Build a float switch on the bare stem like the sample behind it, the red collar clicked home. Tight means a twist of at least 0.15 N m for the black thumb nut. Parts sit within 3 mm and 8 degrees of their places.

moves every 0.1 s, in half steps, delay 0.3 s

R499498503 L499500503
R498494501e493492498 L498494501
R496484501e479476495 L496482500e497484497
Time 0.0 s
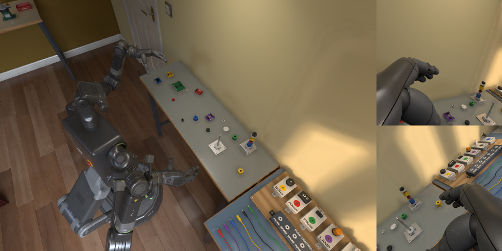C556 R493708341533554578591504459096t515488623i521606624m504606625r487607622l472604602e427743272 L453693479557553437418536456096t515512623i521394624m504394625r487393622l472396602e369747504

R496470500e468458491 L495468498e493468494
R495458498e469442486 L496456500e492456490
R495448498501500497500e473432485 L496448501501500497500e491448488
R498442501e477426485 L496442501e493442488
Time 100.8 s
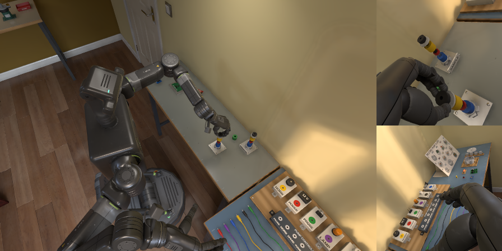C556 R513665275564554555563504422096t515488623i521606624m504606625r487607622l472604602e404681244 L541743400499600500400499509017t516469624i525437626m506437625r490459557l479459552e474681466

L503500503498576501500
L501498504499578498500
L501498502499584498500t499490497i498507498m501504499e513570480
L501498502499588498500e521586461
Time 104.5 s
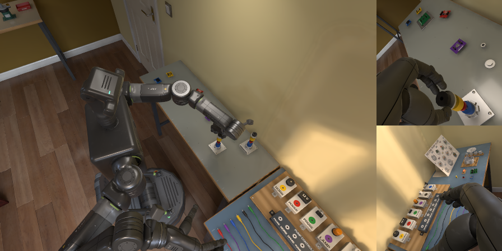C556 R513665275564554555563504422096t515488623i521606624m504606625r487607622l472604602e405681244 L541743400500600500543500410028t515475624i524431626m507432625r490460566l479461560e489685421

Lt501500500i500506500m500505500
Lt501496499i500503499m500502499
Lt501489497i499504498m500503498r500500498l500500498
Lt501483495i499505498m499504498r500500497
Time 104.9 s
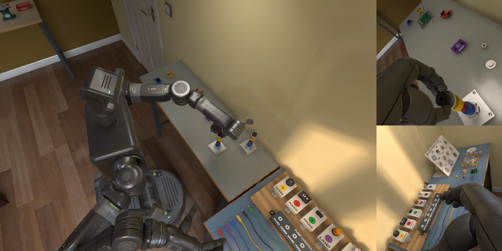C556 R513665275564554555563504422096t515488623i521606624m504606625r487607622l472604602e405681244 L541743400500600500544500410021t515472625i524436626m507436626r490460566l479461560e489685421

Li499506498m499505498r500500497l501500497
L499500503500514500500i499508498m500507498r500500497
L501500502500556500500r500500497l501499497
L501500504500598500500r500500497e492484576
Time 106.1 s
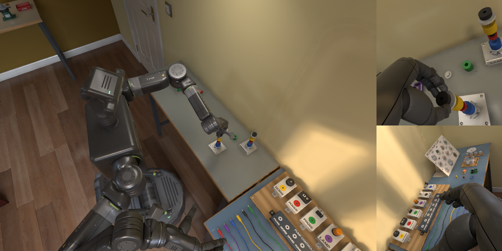C556 R513665275564554555563504422096t515488623i521606624m504606625r487607622l472604602e405682244 L541743400500600499442499418018t515470624i524437626m506438625r490459558l479460552e484681448

L501500502497606499500t500486496r500499499l500499499
L501502502497596499500e472502539
L501500502498586501500
L503500503498580501500
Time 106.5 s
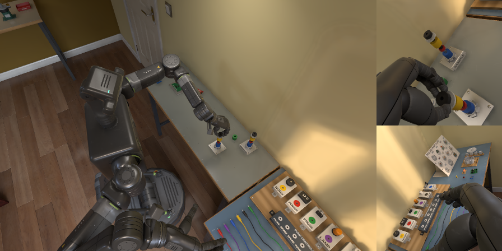C556 R513664275564554555563504422096t515488623i521606624m504606625r487607622l472604602e404681244 L541743400499600501400499498018t516470624i524437626m506438625r490458557l478459551e474681466

L503500503498576501500
L503500503498578501500t500490497i499506498m501503499r500499500
L501500502500584500500e513574480
L501500502499588498500t500489497e518592465
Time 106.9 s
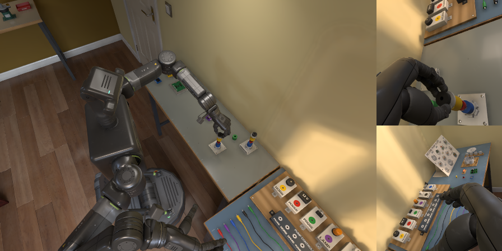C556 R513665275564554555563504422096t515488623i521606624m504606625r487607622l472604602e405682244 L541743400500600501414499551018t515470624i524437626m506438625r490457556l478458550e470682472

L499500503497574499500t500489497e519576460
L499500503497542499500
L501500502500514500500
hold
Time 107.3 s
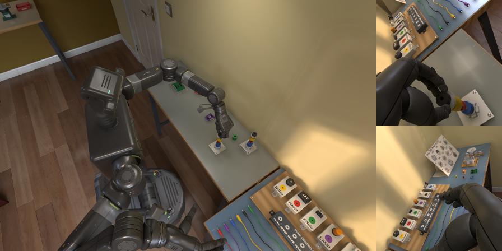C556 R513665275564554555563504422096t515488623i521606624m504606625r487607622l472604602e405681244 L541743400500600500459500591018t515471624i524437626m507437625r490457556l478458550e472695469

hold
L499500503500496500500t500492498i499504499m500503499
L501500502500486500500t500497500i500501500m500501500
L501500504500460500500t500501500i500499500m500499500
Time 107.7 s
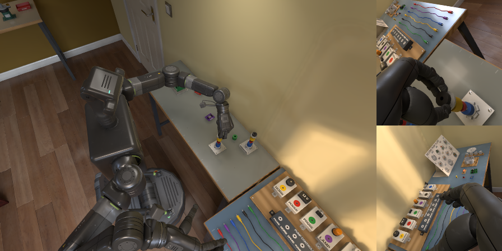C556 R513665275564554555563504422096t515488623i521606624m504606625r487607622l472604602e405682244 L541743400500600499477501597018t515471624i524437626m507437625r490457556l478458550e473699465

L501500504502432499500t500501500i500499500m500499500
L500500504500414500500t500502500i500498500m500498500
L499498503500410500500t500502500i500497500m500498500e484482524
L501498502498410501500t500503500i500496500m500497500
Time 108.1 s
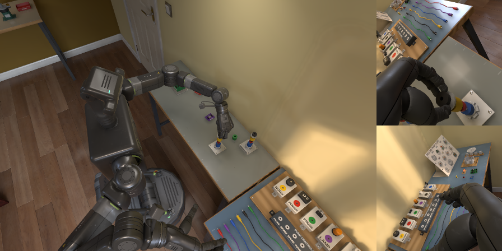C556 R513665275564554555563504422096t515488623i521606624m504606625r487607622l472604602e405682244 L541743400500600499465500594020t515472625i524437626m507436626r490457556l478458550e472698467

L502498499498406501500t501501500
L503500501500402500500m500498500
L503500501500398500500r500500503l500501501
L503498503500390500500r500502506l501502505
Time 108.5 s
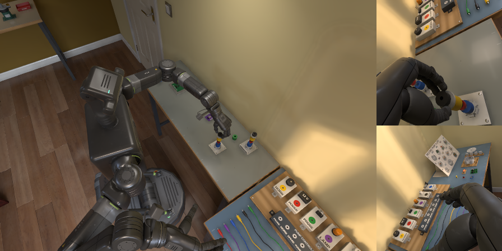C556 R513664275564554555563504422096t515488623i521606624m504606625r487607622l472604602e405681244 L541743400500600500419500559026t515475625i524433626m507434626r490457556l478458550e469695472

L501500504500382500500m499500500r500504505l501503505e550502424
L501498504501376502500r500502505l501501505
L501500504501376502500r500501505l500500504e550506398
L501500502501378502500r500499503e548482393
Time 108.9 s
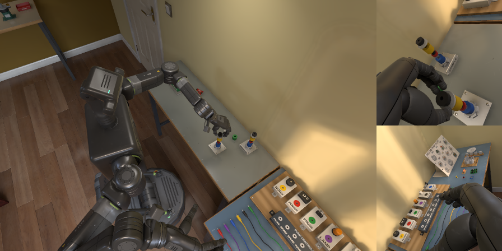C556 R513665275564554555563504422096t515488623i521606624m504606625r487607622l472604602e405681244 L541743400500600499400500494028t515475625i524432626m507432626r490457559l478459552e473695466

L499500503501378504500r500500502l500500502e541456396
L500498504501376504500e534454394
L499498503501378502500e526466393
L499500503503378501500e518464392
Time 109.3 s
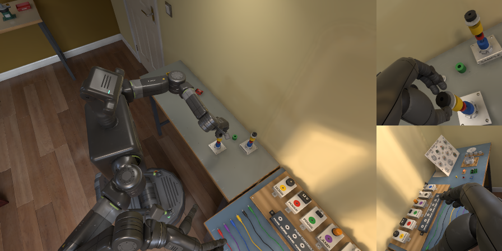C556 R513665275564554555563504422096t515488623i521606624m504606625r487607622l472604602e405681244 L541744400500600499437499423028t515475625i524432626m506432626r490460565l479460558e483695448

L499498503503392501500e507466405
L501496502500432500500
hold
L500500504
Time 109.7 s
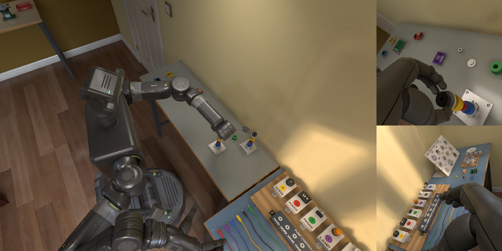C556 R513665275564554555563504422096t515488623i521606624m504606625r487607622l472604602e405681244 L541744400500600500515500401028t515475625i524432626m506432626r490460566l479461559e489687428

Lt500495500i500505500m500505500
Lt500494500i500507500m500506500
Li500507500m500506500
Lt500499499m500502499
